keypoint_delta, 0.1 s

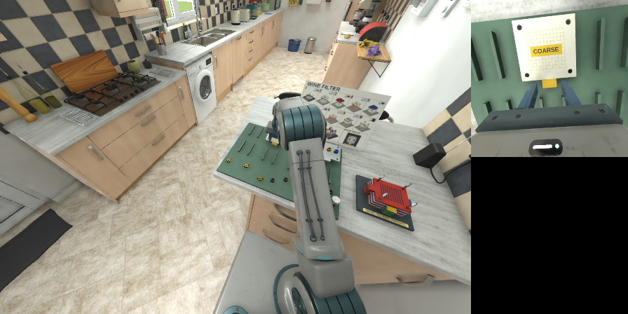R 224 615 643, 8 98 16, 90 0 -44, 48. Base. Camera 670, 0 76 65, 100 0 0

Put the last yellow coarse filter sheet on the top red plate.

R500518500500500500500500501 B500500500
